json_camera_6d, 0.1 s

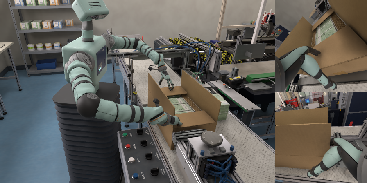R 164 154 1041, -8 28 96, 99 15 4, 81, tips 12 -10 103, 18 90 104, 3 85 105. L 197 -33 1441, 0 89 45, -61 -36 70, 81, tips 13 17 100, 17 -93 103, 3 -96 102. Base. Camera 780, 0 -89 -46
{"right": {"position": [0.164, 0.154, 1.041], "rotation": [0.129, -0.949, 0.287, 0.989, 0.145, 0.037], "gripper": 0.081, "thumb": [0.012, -0.010, 0.103], "index": [0.018, 0.090, 0.104], "middle": [0.003, 0.085, 0.105]}, "left": {"position": [0.197, -0.033, 1.441], "rotation": [-0.789, 0.279, -0.548, -0.615, -0.357, 0.703], "gripper": 0.081, "thumb": [0.013, 0.017, 0.100], "index": [0.017, -0.093, 0.103], "middle": [0.003, -0.096, 0.102]}, "base": [0.000, 0.000, 0.000]}

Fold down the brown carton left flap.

{"right": {"position": [0.194, 0.154, 1.051], "rotation": [0.147, -0.947, 0.285, 0.985, 0.167, 0.049], "gripper": 0.081, "thumb": [0.012, -0.009, 0.103], "index": [0.018, 0.090, 0.104], "middle": [-0.002, 0.091, 0.105]}, "left": {"position": [0.198, -0.032, 1.440], "rotation": [-0.789, 0.278, -0.548, -0.615, -0.359, 0.702], "gripper": 0.081, "thumb": [0.013, 0.017, 0.100], "index": [0.018, -0.097, 0.100], "middle": [0.003, -0.096, 0.102]}, "base": [0.000, 0.000, 0.000]}
